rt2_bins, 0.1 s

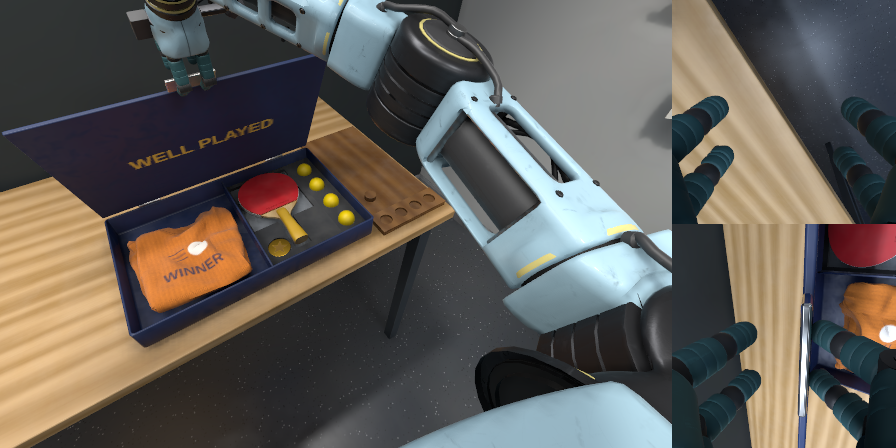R 689 -115 1170, 54 0 -84, -84 -1 -54, 32, tips 18 -24 131, 19 24 131, -19 24 131, -19 -24 131. L 392 287 992, 0 0 -100, -87 50 0, 69, tips 19 43 131, 19 -42 131, -19 -43 131, -19 43 131. Base. Head -32 49. Camera 112 -40 1404, 56 -35 -75, -52 -85 0

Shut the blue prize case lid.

0 130 128 127 128 128 128 183 128 128 128 128 128 128 128 128 128 128 128 128 130 128 127 128 129 128 97 128 128 128 128 128 128 128 128 128 128 128 128 128 128 128 128 128
